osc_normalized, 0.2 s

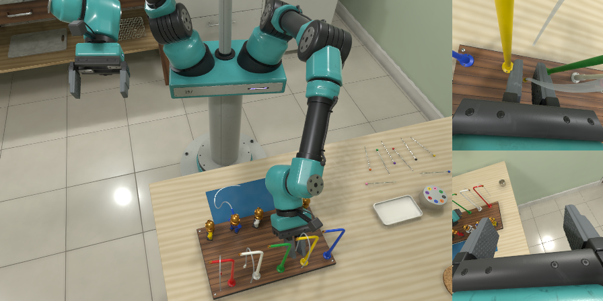R 604 -335 417, 90 -2 -43, 0 -100 4, 94. L 875 110 71, 74 11 -67, 19 -98 5, 17. Camera 1186 -109 935, -60 6 -79, 9 100 1

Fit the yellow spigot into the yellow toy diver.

[0.000, 0.000, 0.000, 0.000, 0.000, 0.000, -1.00, 0.002, 0.002, -0.001, 0.000, 0.001, -0.013, 1.00]
